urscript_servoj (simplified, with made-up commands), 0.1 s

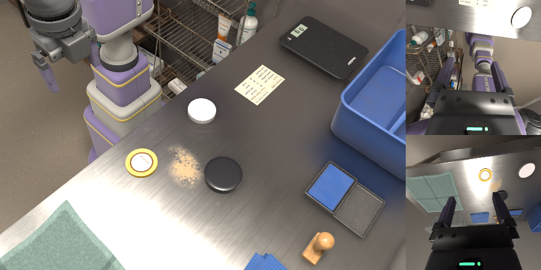R joints 157 66 -132 99 115 -105 26, 305 -301 274, 0 0 -100, 0 100 0, 68. L joints 121 45 -91 106 114 -102 63, 325 133 254, 0 0 -100, 0 -100 0, 68. Torso joints 410. Camera 695 -485 699, -32 46 -83, 75 66 8
right: servoj([2.7479, 1.1565, -2.3085, 1.7194, 2.0012, -1.8282, 0.4595])
right: rq_move(0)
left: servoj([2.1140, 0.7878, -1.5966, 1.8442, 1.9878, -1.7736, 1.0955])
left: rq_move(0)
set_torso([0.410])

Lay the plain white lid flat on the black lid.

right: servoj([2.7475, 1.1557, -2.3085, 1.7193, 2.0008, -1.8278, 0.4599])
left: servoj([2.1142, 0.8006, -1.5972, 1.8465, 1.9847, -1.7823, 1.0861])
